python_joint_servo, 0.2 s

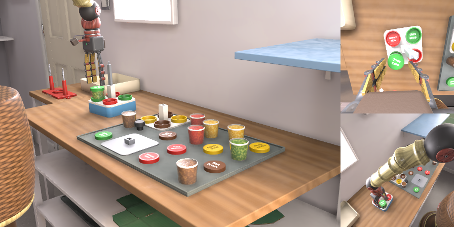R joints -25 28 28 82 0 41 24, 604 266 939, 1 0 -100, 1 -100 0, 72. Torso joints 283. Base. Camera -173 -1149 1259, 61 74 -29, 76 -64 -4
arm.servo_j([-0.433, 0.497, 0.482, 1.431, -0.001, 0.716, 0.426])
arm.gripper.move(0.072)
torso.move(0.283)
base.move(0.000, 0.000, 0.000)

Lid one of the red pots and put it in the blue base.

arm.servo_j([-0.395, 0.407, 0.479, 1.495, 0.000, 0.749, 0.387])
